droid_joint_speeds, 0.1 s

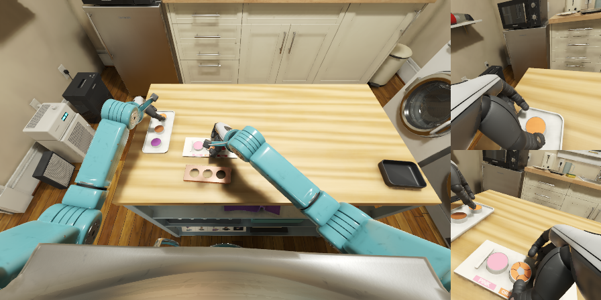R joints 29 6 -48 93 7 -61 63, 478 64 22, 0 48 -88, 100 -1 0, 28, tips 16 17 107, 16 77 108, 6 43 74. L joints 24 17 -10 90 5 -61 66, 602 272 40, 36 -38 -85, -73 -68 0, 29, tips 15 -17 124, 15 -77 125, 6 -44 74. Torso joints 354. Camera 122 2 555, 53 2 -85, 3 -100 0

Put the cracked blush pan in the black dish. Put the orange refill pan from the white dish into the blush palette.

[-0.05, -0.03, -0.02, -0.17, -0.06, 0.19, 0.00, 0.72, 0.005, 0.015, 0.000, 0.000, 0.000, 0.000, 0.000, 0.000, 0.000, -0.03, -0.05, -0.01, -0.16, -0.06, 0.18, 0.02, 0.70, 0.000, 0.000, 0.000, 0.000, 0.010, 0.000, 0.000, 0.000, 0.000, 0.000]
